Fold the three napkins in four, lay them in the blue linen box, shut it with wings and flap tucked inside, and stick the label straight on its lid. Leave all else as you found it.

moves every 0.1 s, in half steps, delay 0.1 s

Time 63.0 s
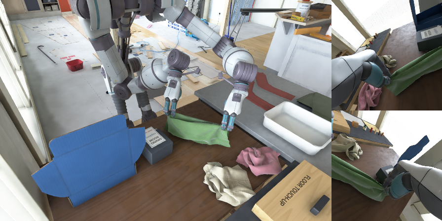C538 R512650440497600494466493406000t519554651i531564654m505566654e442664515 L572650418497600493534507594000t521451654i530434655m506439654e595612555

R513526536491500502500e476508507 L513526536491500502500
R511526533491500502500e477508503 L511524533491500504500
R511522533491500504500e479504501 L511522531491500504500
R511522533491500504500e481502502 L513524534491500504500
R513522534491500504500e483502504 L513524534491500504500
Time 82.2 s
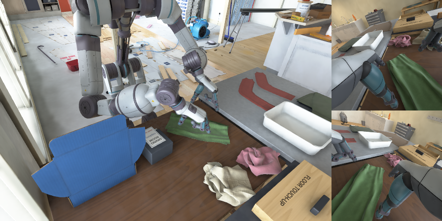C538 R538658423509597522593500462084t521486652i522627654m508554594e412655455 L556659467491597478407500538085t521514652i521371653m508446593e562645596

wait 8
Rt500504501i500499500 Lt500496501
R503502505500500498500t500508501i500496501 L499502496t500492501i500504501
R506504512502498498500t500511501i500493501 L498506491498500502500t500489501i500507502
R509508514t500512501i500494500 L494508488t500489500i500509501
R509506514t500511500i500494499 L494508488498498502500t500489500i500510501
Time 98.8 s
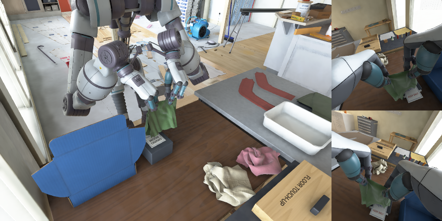C538 R488620409523596518562500421000t521541654i525562654m509555584e390652454 L505620423477596482438500578000t521453654i525434656m509445584e553643527

R435500463500504500500 L437498461500504500500e531446443
R434500465 L437498461500504500500t501489497i501509497e532440440
R434500465500504500500 L437500461t501488497m500500498e530438441
R436500467500504500500 L437498463500504502500t501487497i501511497m500500497e526436440
R435498469500504502500 L438496466500504502500i502512496m500500497e523432442
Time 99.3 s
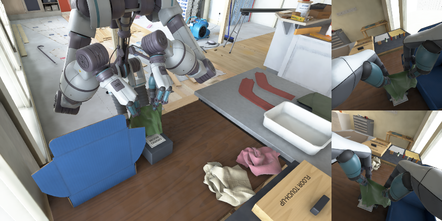C538 R472620400524595517559500419000t521541654i525562654m509555584e378651456 L489620413477596483440500580000t521452654i525433656m509445583e558631512

R437502471500504502500 L441498468500506502500t502487496i502513496m500499497e519432443
R438498474 L443498471t502485495i502513496e515430442
R440502476500504500500 L443500473i502513496e504438446
R441500479 L444498475498502500500m500500499e484462451
R443500481 L443498481e468486460
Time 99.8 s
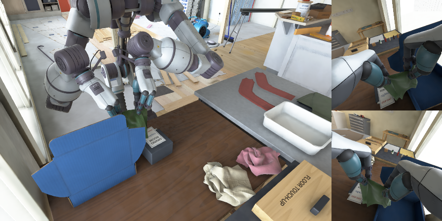C538 R456620394524596517557500418000t521541654i525562654m509555584e368649459 L474620406476596484442500582000t521453655i525434655m509444579e561614497

R442500485498500500500 L443500487t502486496i502511496e458500466
R443500491 L443498491t501489497i501509497e458500468
R442500495 L444500494i501508498m500501502e458500470
R443500498 L443500498m500501504
R443498498 L443500499498500500500
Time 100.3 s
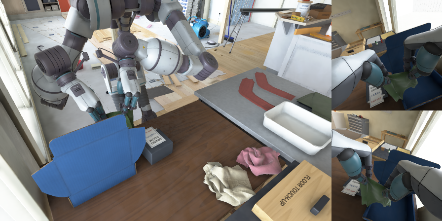C538 R442620391525596516557499418000t521541654i525562654m509555584e360648465 L460620403477596483443500582000t520453654i525433656m509445580e552612488

R445500500e480502526 L444500502t501490497m500500503e459498474
R444502502500500500500 L444500502e470480469
R446500502 L446496502e480460463
R450500503 L450500503m500500501e486456464
R469500501 L469500503t501489497i501508497e491470475
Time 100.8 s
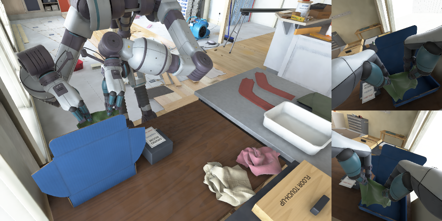C538 R428620391525596515557498418000t521541654i525562654m509555584e355648471 L446620403477596482443501582000t521454655i525434655m509445584e543609480

hold
L500500500
Li501507498
hold
hold
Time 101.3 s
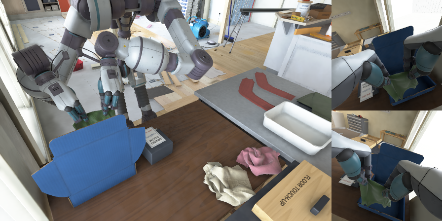C538 R426620392525596516557499418000t521541654i525562654m509555584e353648472 L444620404477596482443501582000t521454655i525435655m509445584e542605477

hold
hold
hold
hold
hold
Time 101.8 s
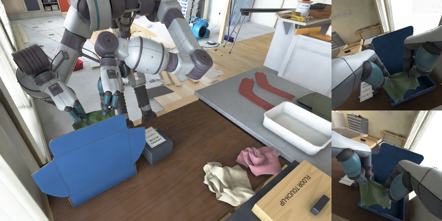C538 R426620392525596516557499418000t521541654i525562654m509555584e353648472 L443620404477596482443501582000t521454655i525434655m509445584e542605477

hold
hold
hold
hold
hold
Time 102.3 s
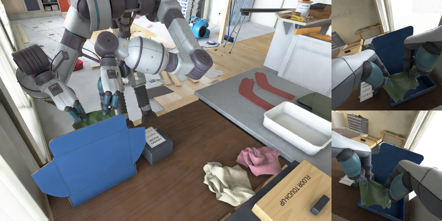C538 R426620392525596516557499418000t521541654i525562654m509555584e353648472 L443620404477596482443501582000t521454655i525434655m509445584e542605477

hold
hold
hold
hold
hold
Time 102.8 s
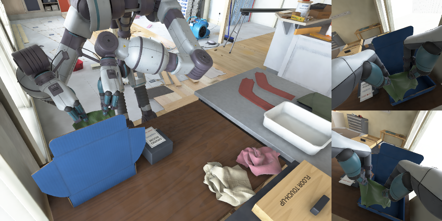C538 R426620392525596516557499418000t521541654i525562654m509555584e353648472 L443620404477596482443501582000t521454655i525434655m509445584e542605477

hold
hold
hold
R500500500498500500500
hold
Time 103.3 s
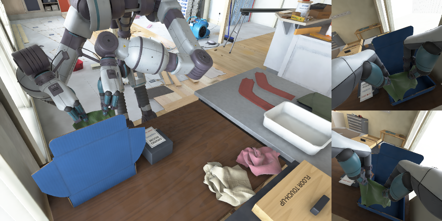C538 R426620392525596516557499418000t521541654i525562654m509555584e353648472 L443620404477596482443501582000t521454655i525434655m509445584e542605477

hold
hold
hold
R484500507 L484500507498500502500e500482492
R469500511498500502500e460484524 L471502512e500464482
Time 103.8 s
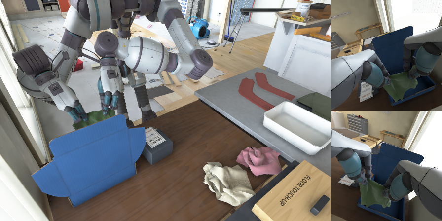C538 R426620392525596515557498418000t521541654i525562654m509555584e353648473 L443620404477596482443501582000t521454655i525434655m509445584e542605477

R460502514497500503500e435472533 L460500516495500503500e499454475
R458504513497500503500e444478532 L460504516495500503500e497456475
R462506512495500503500 L462506514495500503500e497456477
R467506511495500503500 L469508511497500503500e497460479
R469508509495500503500 L471508510497500505500e491478486
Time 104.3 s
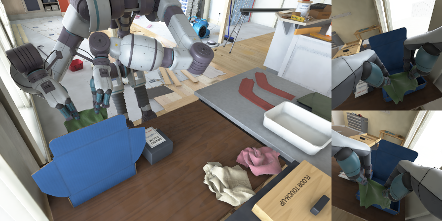C538 R416621395523597512557497418000t521541654i525562654m509555584e343644480 L434621407475594478443503582000t521454655i525434655m509445584e541595472

R469510509497500505500 L471510510497500505500
R471514510497500505500 L473514510495502503500
R474518508495500503500 L475518509496502501500
R478530505496500499500 L478532505496500499500e480534508
R481542504495500497500 L483544504496500499500
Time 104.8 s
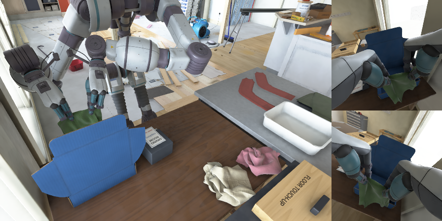C538 R409624397520598508557495418000t521541654i525562654m509555584e341645488 L427624409472593476443505582000t521454655i525434655m509445584e538594470

R490546500493500496500 L490546500493500496500
R499544496493500496500 L499540494491500494500e493534513
R512536484491500494500 L509536486491500494500e493548521
R518534473489500493500 L520536476491500494500e497556530
R524532464487500493500 L526532465489500493500e501550533
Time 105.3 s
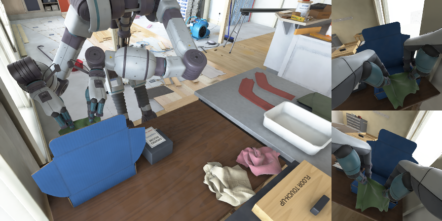C538 R409635395524597502557488418000t521541654i525562654m509555584e344650500 L426635408475592470444512582000t521454655i525435655m509445584e535604474

R527530463489500493500 L527532463488500491500t501488497i501508497m500500499e501546531
R526532465490500492500 L526532465488500491500t501487497i501509497e505534524
R523530468490500492500 L523532468489500493500t502486496i502510497m500500497e503534523
R521530472489500493500t501509498i501494498 L523528470491500496500t502485496i502511497m500499497e500536527
R518530473491500494500i501495498m500500499 L520530476491500496500t502484495i502512496m500499497e498534526
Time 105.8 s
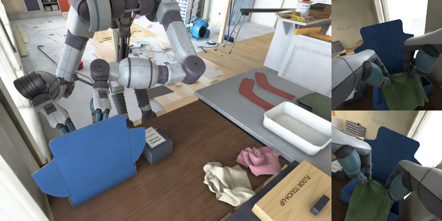C538 R415642386530595494556477420000t521541654i525562654m509555584e352654501 L433642398481590462445522580000t521453655i525435655m509445582e535614480

R518528475491500494500 L518528475491500494500t502484495m500499498e496532526
R515526477493502494500m500500501 L517528477491500494500m500500498e494536527
R515526479493502496500t500509498m500500501 L517528477493500496500e497530522
R515524479493500496500 L517526479493500496500
R515522479493500496500 L515522479493500496500
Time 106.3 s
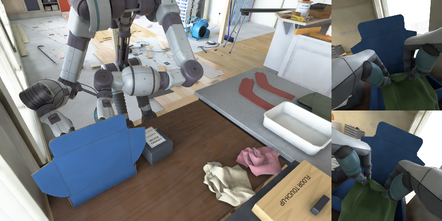C538 R419649380534593488554470422000t521541654i526561654m509555584e358658503 L437649392485589456446530579000t520452655i525434656m509444579e535622486

R515522479495500497500 L515522481493500496500
R515522481495500495500 L515522481495500497500e497518516
R512520482495500497500 L514520483495500497500e490532524
R507514489 L508512490t502486496i502513496e489528520
R503504497496500499500 Lt502485496i502514496
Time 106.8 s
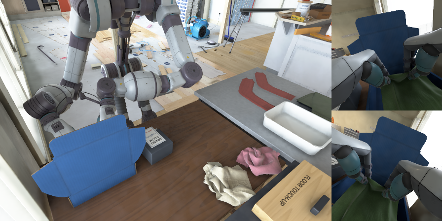C538 R423654374537592484554465423000t521541654i526561654m509555584e363659503 L441654387488587452447535577000t520453655i525434656m509444579e534626490

L500498500t502486496i502512496
Lt501489497i501509497
Li501509497m500500502
Lm500501504
hold
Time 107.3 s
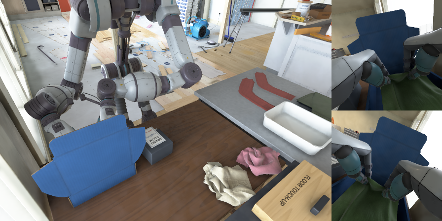C538 R423654374537591482554463424000t521541654i526561654m509555584e363660503 L441655387488587451447536577000t520452655i525433656m509444580e534627491

Lm500501503
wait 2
R503504497 L503502497498500498500m500500501
R506508491 L508506490
R509510486498500498500 L511510486498500498500
R510512482e520506494 L514512483497500497500
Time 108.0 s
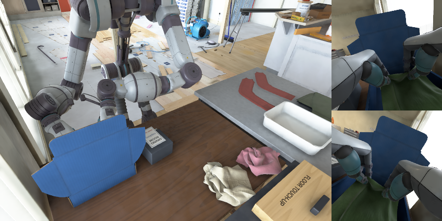C538 R424655374537591482554463424000t521541654i526561654m509555584e364660503 L441655386489586451447537577000t520452655i525433656m509446584e534627491

R512514482497500497500e522508495 L514514483i502510497
R513516480495500497500 L515516481497500497500t502489497i502511497m500500499
R513522478 L515522481497500497500t502488497i502512497m500499498
R513522476495502497500 L517522477495500497500t502487496i502513496m500499497
R515524477495502497500 L517524477495500497500t502486496i502513496m500499497e502498500
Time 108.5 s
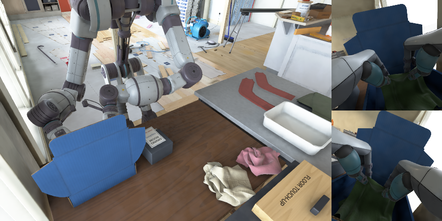C538 R427659369540590480553460425000t521541654i526561654m509555584e368661501 L445659381491585449448540576000t520453655i525433656m509445583e534627491

R515528479495500497500 L517528477495498497500t502484495i502514495m500500497e500498500
R515526479495500497500 L517526479493500496500m500500498e494512509
R513528480495500497500 L515530481495500497500e485530523
R512530484497500497500 L514530485495500497500e485530523
R509526486497500497500 L511526486m500500499
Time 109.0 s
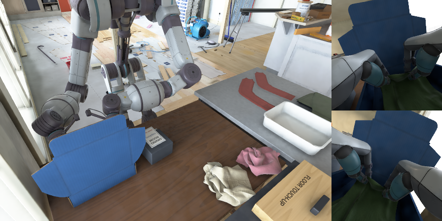C538 R431666363542588476551456426000t521541654i526561654m509555584e372663500 L449665375493583445449545573000t520452655i525433656m509445580e533630493

R507526487497500497500 L511524488497500497500
R507522489t501510498i501495499m500500499 L508522490497500497500
R506520491496502499500t501511497i501494498 L508522494
R506516493t501512497i501493498m500500498 L505518495498500500500
R503512497498500500500t501509497i501492497m500501497 L505512497498500500500
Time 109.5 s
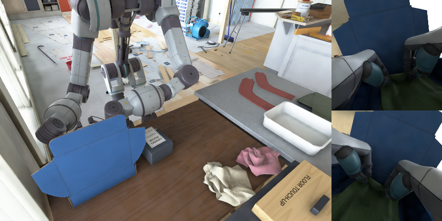C538 R433671360544586474550453428000t521543654i526563655m509555584e375663500 L451671372495582442450548572000t520452655i525433656m509445579e531632495

Rt501508498i501493498m500501498
Rt501510498i501493498
Rt501512497i501493497
Rt501512497i501491497m500500499
Rt501512497i501489496m500500498
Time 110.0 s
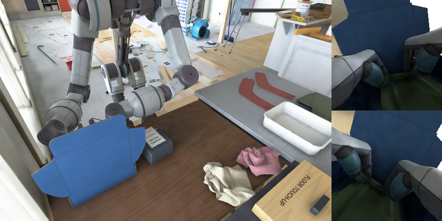C538 R433673359544586473550452428000t521543654i526563655m509556581e375663500 L451673371495581442450549572000t520452655i525433656m509445579e531633495

Ri502488496
hold
Ri502489496 Lt502486496i502514496
Rt501507497i500496498m500499504 Lt501493497i501507497m500500504
Rt500501498i498510501m500498509 Lt501502498i500497499m500501510
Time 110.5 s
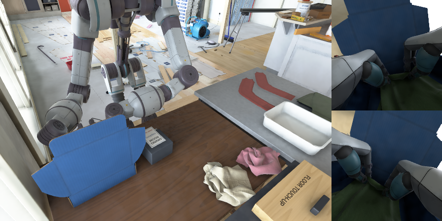C538 R433673359544586473550452428000t521542654i526563654m509555579e375663500 L451673371495581442450549572000t520453655i525434656m509445579e531633495

Rt501498499i498516502m500501510 Lt501506498i498487501m500500510
Ri497519502m500500508 Lt501506499i498484501m500500508
Rm500500506 Li499491499m500500506
Rt500499500i500502498 Lt500502500i500499499m500500503
Li500503499m500500502
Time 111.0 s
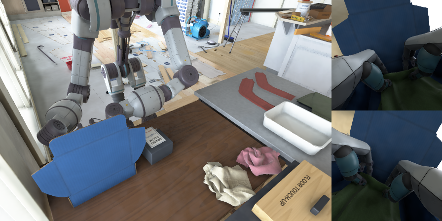C538 R433673359544586473550452428006t522540653i523580656m509554592e375663500 L452673371495581442450549572005t521460653i523422655m509445592e531633495

Ri501497499
Ri500499500 Li500501500
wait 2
R500498500 L500498500
R500490500 L500490500
R500480498 L500480500
R500472498 L500474502e508490492
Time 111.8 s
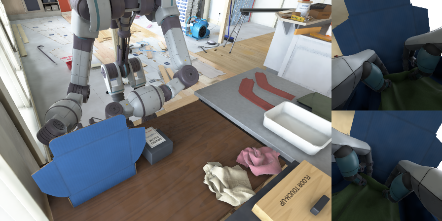C538 R433672359544586473550452428004t522540653i524576655m509554593e375663500 L451671372495581442450549572004t521459653i524424655m509445593e531633495

R500468500 L500470502e510488490
R500464502502500500500 L498464502503500503500e510488490
R500458502505500503500 L497458503505500503500e510488492
R497454503507500506500 L498452508509500506500e512486492
R496448507509500506500 L499450512509500506500e512486494
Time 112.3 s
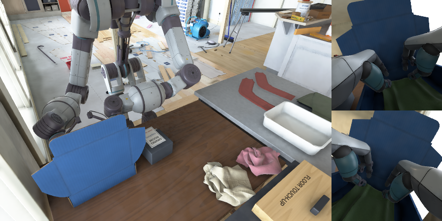C538 R433663359543587475550454427004t522540653i524576655m509554593e374663497 L451663372494582443449546573004t521459653i524424655m509445593e533630493

R493450513511500507500 L497450516510500508500e512488494
R491450514511498507500 L496452520511500507500e512490494
R488454516511498507500 L495456521511500507500e509492496
R488458518509500506500 L497458522509500506500e509492498
R488464518507500506500 L495464521507500506500e507492497
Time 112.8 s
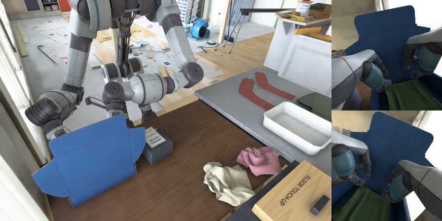C538 R431651363538591483553463424004t522540653i524576655m509554593e369660491 L450651377488586451447536577004t521459653i524424655m509445593e536627492

R490472518507500506500 L498472520505500503500
R491476514505500503500 L498476518505500503500
R493482511505500503500 L499482514505500503500
R497490505 L498490508
hold
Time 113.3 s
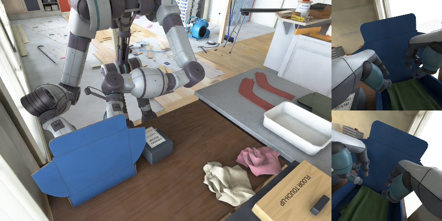C538 R428644367534593487554469422004t522540653i524576655m509554593e365658488 L449645382485588455446531578004t521459653i524424655m509445593e538626492

hold
hold
R508482512502500502500t500498500i500501500e504500493 L515480518504500501500t500502500i500499500
R513462523505500505500t500497500i500503500e500496482 L531460536507500504500t500505500i499496500
R520446531506500508500e496490470 L543446545509498504500t500508500i499492500
R522448531508500508500e493488466 L543450545509498504500t500510500i499490500
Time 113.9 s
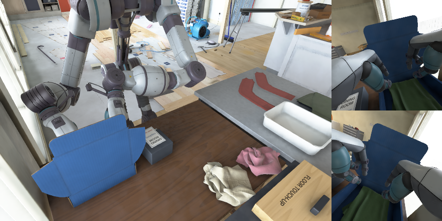C538 R429641369533594488554471421006t522539653i524577655m509554593e365658486 L452641385485589457446529579006t521461653i523423655m509445593e541626493

R524452530508500508500 L543454545511500505500
R524458528508498508500 L543458545511500505500e543488518
R526462528508498508500 L550464544511500505500e545486518
R529470527508500508500 L552468542511498505500e544488522
R535480528506502508500 L556482541512500503500e544494530
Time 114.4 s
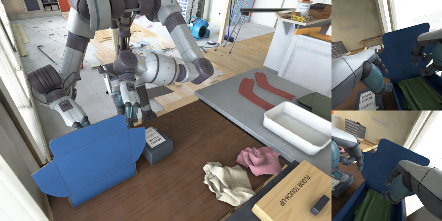C538 R435630377526596495556480420009t522538653i524579655m509554593e364655477 L463630397481592464444520581021t521471653i523413655m509445593e551623497

R535488526506502508500 L557486539510500502500e547492535
R539496527505502505500 L560496542508502500500e552494542
R541498528503504503500 L565498541505504497500e555492547
R544500530502504500500 L568500542505504495500e560490552
R546498531500504500500 L572500543505504497500e561486557
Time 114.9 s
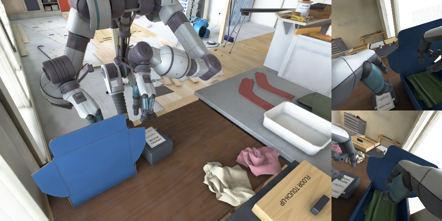C538 R444627384521598499555487418009t522538653i524579655m509554593e367654473 L478627407480594471445514582021t521471653i523413655m509445593e564621507

R548498531500506502500 L574498543505504497500e562484561
R552500532502506502500 L579502542505506495500e563482565
R554500533502506502500 L581498541505506495500e562478569
R556500533502504502500 L583500541505506497500e561474575
R558500534502506502500 L585500542505504497500e560472579
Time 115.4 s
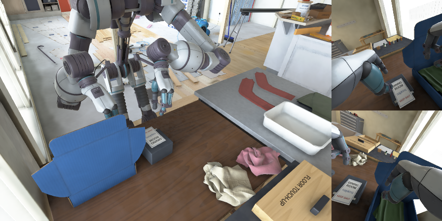C538 R456627392520598498551488415009t522538653i524579655m509554593e374657473 L497627418483595475449513585021t521471653i523413655m509445593e579617522

R560500534 L589500542505504497500e557470583
R560500536502506502500 L591500543505506495500e555466584
R560498534500506502500 L589500541505506495500e553462586
R562498534502506502500 L590498539505506497500e548458587
R562500532502506502500 L592500539505504497500e542458585
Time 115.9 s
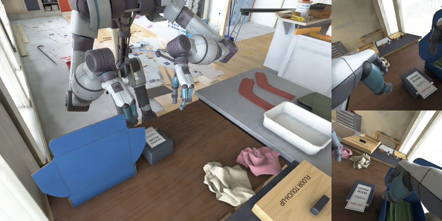C538 R471627400518598498547489412009t522538653i524579655m509554593e385659471 L519627429485597479453512588021t521471653i523413655m509445593e594609543

R562500532502506502500 L592500537505504497500e538458584
R561500530500506502500 L590500537505506495500e533458581
R561500528500510500500 L589498534507506495500e528454578
R562504524502516498500 L587502532507506495500e525454573
R570510516502524498500e563502502 L592504529507506495500
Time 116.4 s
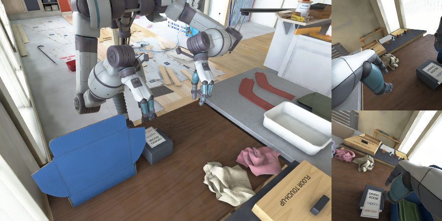C538 R486627408517599497541491409009t522538653i524579655m509554593e398661470 L542627438488598484458509590021t521471653i523413655m509445593e603599563

R579518505502528498500e551496481 L597508526508508494500
R587522495500528498500e551490474 L602506521506508493500
R591532488500528498500e545486465 L602510519508508494500
R594536482501528496500e543480456 L601514516508508494500
R594538476501528496500e545478455 L597512514508508494500
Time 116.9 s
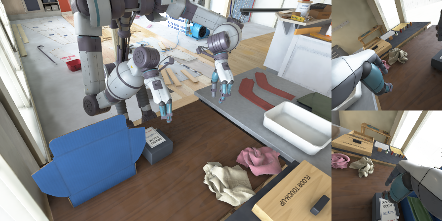C538 R506632409518598495520492402009t522537653i524579655m509554593e412660466 L566629444493599491464506593021t521471653i523413655m509445593e608588579

R590540473501528496500e560484481 L590516508505508495500
R586542472501528496500e573492504 L585514505505506495500
R582540473501526496500e575494515 L578516501505506495500
R575542476501526496500e570496518 L568516499506508493500
R566538478499526496500 L555514494505508495500
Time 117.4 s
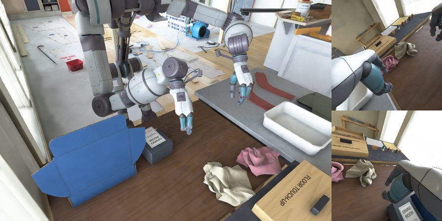C538 R528641402519598492495493400009t522537653i524579655m509554593e428656461 L589632446497600497471502596021t521471653i523413655m509445593e609582585

R556538480499526496500 L547514492505506495500
R549536482499526496500 L541514489503506497500
R547538484499526496500 L539514490500506498500
R544540485498526498500e546490514 L537516490498506500500
R542540487497526497500e538484496 L535518489498504500500
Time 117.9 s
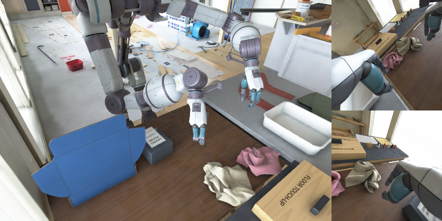C538 R543651396520597488472493404009t522537653i524579655m509554593e444654466 L601636443500600500477500597021t521471653i523413655m509445593e609582583

R538540486497526497500e529480480 L529518488500504500500
R534542485498526498500e527478473 L525518487500506500500
R531542482499524496500e527476471 L522518482500506500500
R528538486499522496500e526476475 L520516482
R518526492500514498500e516484485 L511510488500502500500
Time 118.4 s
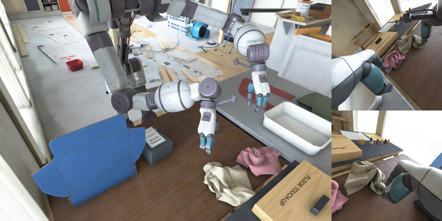C538 R552661392518597482452493413009t522537653i524579655m509554593e452649462 L608641440500600500481500598021t521471653i523413655m509445593e609583581

R507510495500506498500 L505504497
hold
R498498502500500500500
hold
hold
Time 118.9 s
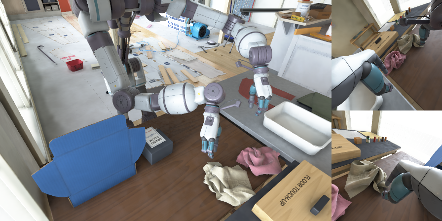C538 R555664391518596480446493416009t522537653i524579655m509554593e454647460 L610642439500600500482500598021t521471653i523413655m509445593e609584579

R503506497t500502500i500497500
R505508495502500498500t500503500m500500499
R508512494505500497500t500501500i500499500m500501500e502494492
R510516492505500495500i500499500e499492485
R508522490507500495500t500504499i500496499m500500499e498492481
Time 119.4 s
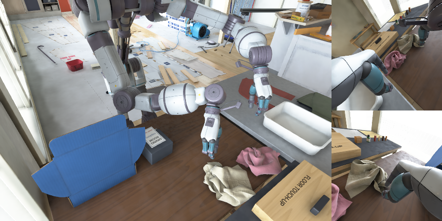C538 R556666390519596482446495416005t522540653i524577655m509554593e455646459 L610642439500600500482500598021t521471653i523413655m509445593e609584579

R507526489507500495500t500501500i500499500m500499500e498494483
R506526491t500502500i500499500e498496489
R506526493502500498500t500499501i500502501m500500501
R503526497
R503524497i500501500
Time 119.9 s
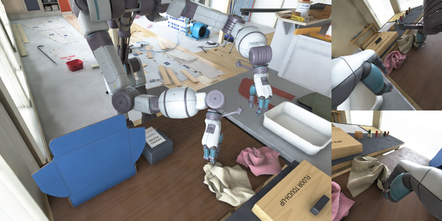C538 R558672388522597486446500416003t522541653i524575655m509554593e454645456 L610642439500600500482500598021t521471653i523413655m509445593e609584579

R502518498
R502514498
hold
hold
hold
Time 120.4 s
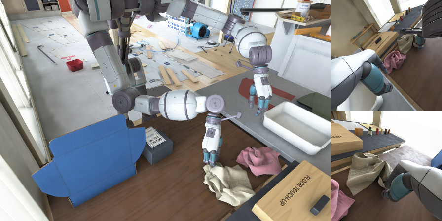C538 R558676387522597486446500416005t522540654i524576655m509554593e454645457 L610642439500600500482500598021t521471653i523413655m509445593e609584579

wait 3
R500502500
R500504500
R500506500
R500506498
hold
